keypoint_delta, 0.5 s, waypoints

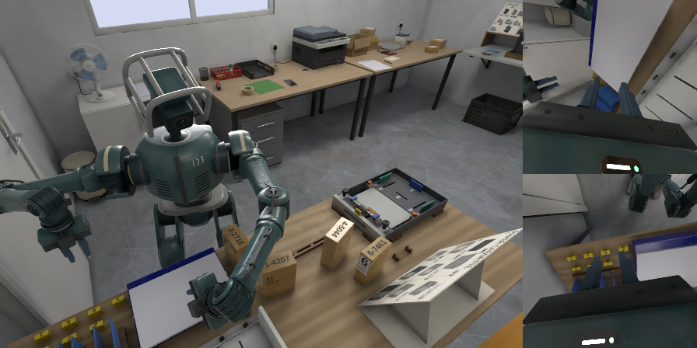R -539 683 523, 0 100 0, 84 0 54, 31. L -177 681 380, -54 73 42, 39 65 -65, 35. Base. Camera 1673, -1 61 79, 100 2 0

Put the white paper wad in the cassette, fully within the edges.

R500500500 L479626500501500503503499504
